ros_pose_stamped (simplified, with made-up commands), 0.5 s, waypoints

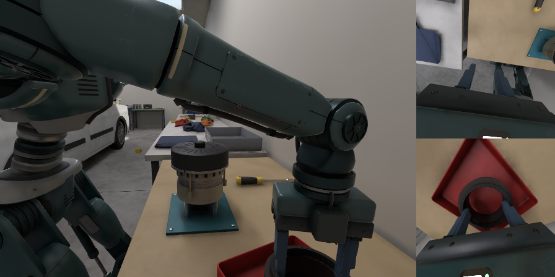R 552 -399 89, 0 1 -100, 96 -27 0, 71. L 360 330 366, 0 0 -100, -7 -100 0, 45. Base. Camera 380 -631 327, 11 98 -19, 99 -11 0
right_pose: {position: {x: 0.5523, y: -0.3992, z: 0.0887}, orientation: {x: -0.795, y: -0.606, z: -0.004, w: 0.003}}
right_gripper: {position: 0.0708}
left_pose: {position: {x: 0.3605, y: 0.3303, z: 0.3657}, orientation: {x: 0.999, y: -0.033, z: -0.001, w: 0.001}}
left_gripper: {position: 0.0448}
base: {forward: 0.0000, left: 0.0000, turn_left: 0.000}

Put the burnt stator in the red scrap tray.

right_pose: {position: {x: 0.5536, y: -0.3973, z: 0.0672}, orientation: {x: -0.795, y: -0.606, z: -0.005, w: 0.002}}
right_gripper: {position: 0.0778}
left_pose: {position: {x: 0.3592, y: 0.3311, z: 0.3660}, orientation: {x: 0.999, y: -0.033, z: 0.000, w: 0.001}}
base: {forward: 0.0000, left: 0.0002, turn_left: 0.000}
